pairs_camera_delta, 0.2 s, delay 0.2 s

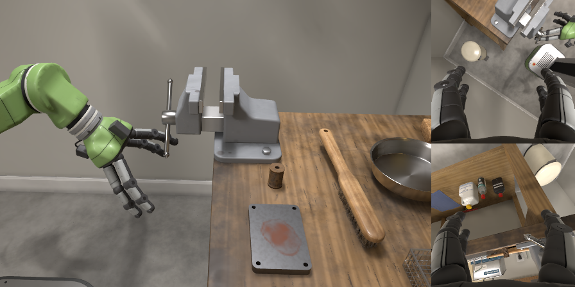R -116 64 695, 66 61 43, 22 -71 67, 126, tips 18 -74 147, 18 74 146, -18 85 141, -18 -74 147. L -41 -357 763, 11 90 43, -83 32 -45, 126, tips 18 74 147, 18 -74 147, -18 -74 147, -18 74 147. Camera 1330, 1 -81 -59

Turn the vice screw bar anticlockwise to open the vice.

R: position x=-1 y=-66 z=-61 rotation rx=+0.8 ry=+1.2 rz=+0.9 thumb thumb_x=+0 thumb_y=+0 thumb_z=+0 index index_x=+0 index_y=+0 index_z=+0 middle middle_x=+0 middle_y=-26 middle_z=+11 ring ring_x=+0 ring_y=+0 ring_z=+0 | L: position x=+3 y=+3 z=-3 rotation rx=+0.2 ry=+0.1 rz=+0.1
